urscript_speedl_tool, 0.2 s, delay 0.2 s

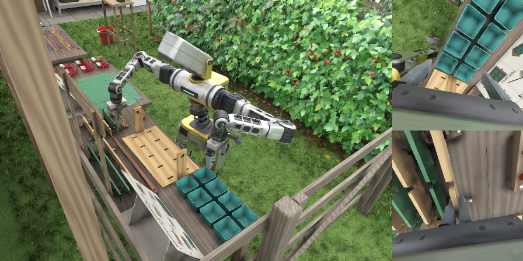R -438 1035 1443, 0 100 0, 81 0 59, 7. L 123 860 916, 0 100 0, -58 0 -81, 110. Base. Camera 1105, 2 61 79, 100 -4 0

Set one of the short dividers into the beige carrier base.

speedl(in_tool([-0.181, -0.007, -0.133, 0.01, 0.00, -0.43]), a=5) # right
rq_move(255) # right
speedl(in_tool([0.000, 0.000, 0.000, 0.00, 0.00, 0.00]), a=5) # left
rq_move(0) # left
set_base([0.000, 0.000, 0.00])
